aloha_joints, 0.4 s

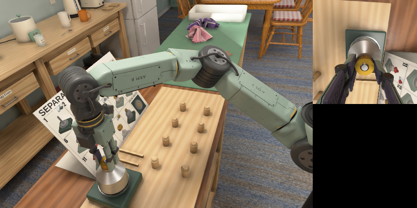R joints 14 120 -91 70 -61 100 144, 751 239 158, 0 0 -100, 100 7 0, 34. Torso joints 590. Base. Camera 418 532 648, 37 -70 -61, -91 -40 -9
[0.244, 2.094, -1.583, 1.213, -1.072, 1.741, 2.508, 0.28, 0.590, 0.000, 0.000, 0.000]

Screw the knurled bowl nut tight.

[0.243, 2.097, -1.584, 1.211, -1.071, 1.742, 2.515, 0.58, 0.590, 0.000, 0.000, 0.000]
